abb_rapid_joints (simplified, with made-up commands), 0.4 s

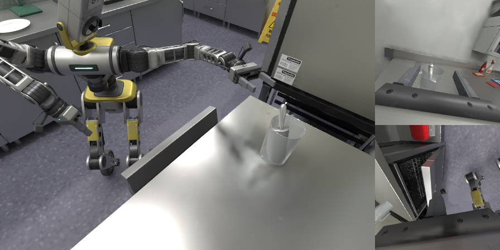R joints 137 14 -129 111 -34 29 -96, 378 53 948, 6 51 -86, -44 -75 -48, 0. L joints 104 125 -85 104 -105 14 14, 332 690 1122, 90 43 5, 42 -90 7, 80. Torso joints 310. Camera 930 402 1558, -69 4 -72, 4 100 1
T_ROB_R: MoveAbsJ [137.0,14.4,-129.3,111.5,-33.6,28.6,-96.0], v10, fine, tool0;
T_ROB_R: g_MoveTo 0.0;
T_ROB_L: MoveAbsJ [103.7,125.4,-85.4,103.6,-104.8,14.5,13.9], v10, fine, tool0;
T_ROB_L: g_MoveTo 80.4;
Set_torso [309.6];

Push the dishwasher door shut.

T_ROB_R: MoveAbsJ [125.9,8.5,-140.7,116.7,-37.1,-5.4,-89.4], v300, fine, tool0;
T_ROB_R: g_MoveTo 0.3;
